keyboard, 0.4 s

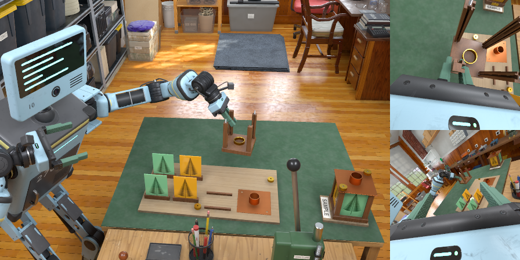R -359 613 901, 82 7 57, 51 35 -78, 110. L 140 824 1330, 59 79 -19, -30 0 -95, 17. Base. Camera 1028, -1 54 84, 100 2 0

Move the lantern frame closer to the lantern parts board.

L> a10 f50 w66 e16 x17
